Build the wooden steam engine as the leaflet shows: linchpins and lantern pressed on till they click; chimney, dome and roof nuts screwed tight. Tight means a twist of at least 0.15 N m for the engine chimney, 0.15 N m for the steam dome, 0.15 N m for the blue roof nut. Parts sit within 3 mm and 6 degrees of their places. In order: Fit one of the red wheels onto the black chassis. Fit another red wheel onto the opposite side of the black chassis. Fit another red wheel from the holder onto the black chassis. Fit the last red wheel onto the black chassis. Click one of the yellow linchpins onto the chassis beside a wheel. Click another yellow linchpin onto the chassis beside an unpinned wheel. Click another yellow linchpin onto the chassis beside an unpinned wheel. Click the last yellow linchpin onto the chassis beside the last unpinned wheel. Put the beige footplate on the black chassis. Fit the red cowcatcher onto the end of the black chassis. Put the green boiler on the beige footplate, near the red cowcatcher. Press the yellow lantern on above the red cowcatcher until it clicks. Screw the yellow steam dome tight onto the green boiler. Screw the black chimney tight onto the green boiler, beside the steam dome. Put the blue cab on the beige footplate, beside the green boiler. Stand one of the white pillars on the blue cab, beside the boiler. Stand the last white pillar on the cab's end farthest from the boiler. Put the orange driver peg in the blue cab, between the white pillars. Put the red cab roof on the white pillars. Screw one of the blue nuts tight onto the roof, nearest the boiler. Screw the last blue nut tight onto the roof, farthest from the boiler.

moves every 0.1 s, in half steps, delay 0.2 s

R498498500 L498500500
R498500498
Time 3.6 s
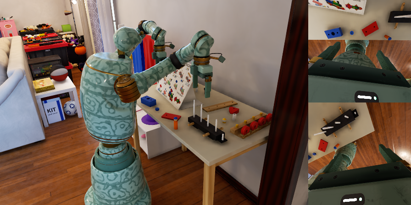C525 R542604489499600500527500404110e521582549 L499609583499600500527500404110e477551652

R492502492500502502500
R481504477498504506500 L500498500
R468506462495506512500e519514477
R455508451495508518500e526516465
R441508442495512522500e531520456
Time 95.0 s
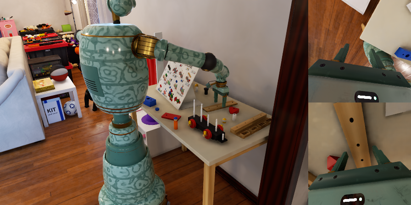C525 R593674596499600500463500593074e560585542 L428636688500600499569500428062e357563684

hold
R500502500
hold
R500500500500500500460
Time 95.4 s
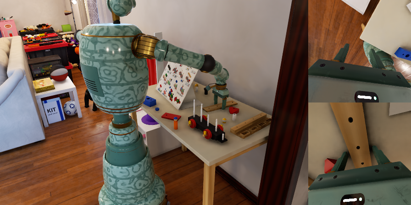C525 R593678596500600500463500593074e558587543 L428636688500600499569500428062e357563684

R500500500500500500460
R498498499500500500460
R498498499500500500490
R500498500500500500490
R500498500500500500490
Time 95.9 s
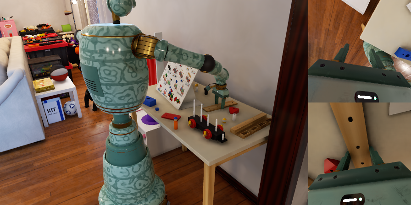C525 R593678596500600500462500593055e558587543 L428636688500600499569500428062e357563684

hold
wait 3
R499470495500496500500
R497442486500488500500
R488426462500472500500
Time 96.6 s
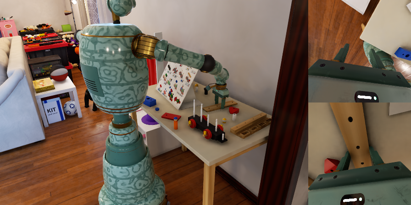C525 R593677596499600500462500593055e558587544 L428636688500600499569500428062e357563684

R480424436500452500500
R473430413499434502500
R467438400499422502500
R465444392499416502500
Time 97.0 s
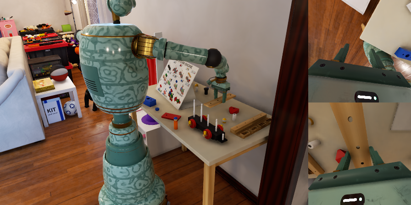C525 R590661586501600500438501578055e562577529 L428636688500600499569500428062e357563684

R464448389498416503500
R464450389498414503500
R464452389497414501500
R465454392499416502500
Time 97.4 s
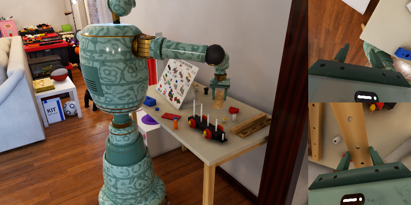C525 R583649563501600500403501526055e559566504 L428636688500600499569500428062e357563684

R466456398499420502500
R472466420499436502500
R482476445497456501500
R492486471497476501500
